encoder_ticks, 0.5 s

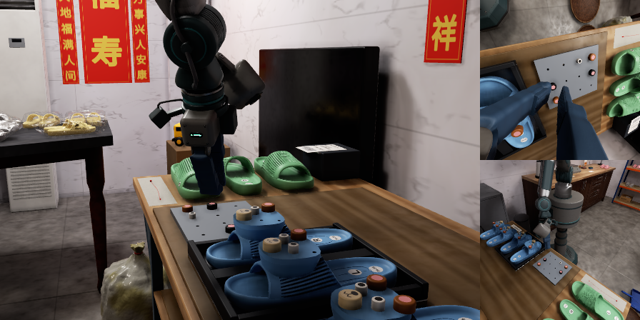R joints -50 42 112 58 14 0, 359 477 115, 3 37 -93, 8 93 37, 17. Torso joints 264. Camera 489 -287 322, -11 97 -22, 99 11 0
1476,2521,3327,2708,2211,2047,17,264

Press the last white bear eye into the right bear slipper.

1381,2615,3222,2649,2211,2124,17,264
